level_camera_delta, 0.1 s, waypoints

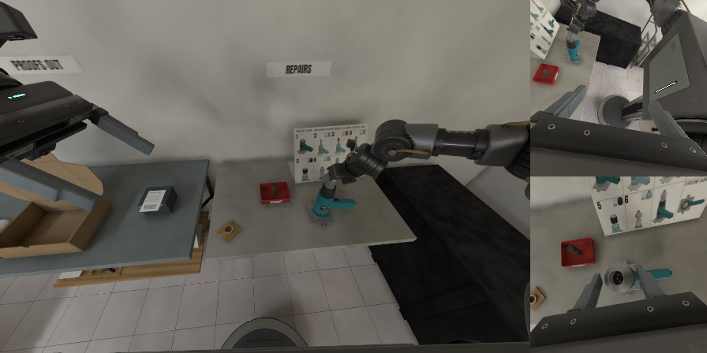R 266 491 490, -10 85 52, 98 0 19, 60. L -195 159 177, 74 67 -8, 1 -13 -99, 110. Base. Camera 1503, 0 71 71, 100 0 0

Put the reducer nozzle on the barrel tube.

R501474500500500500500 L500501500 B500500500
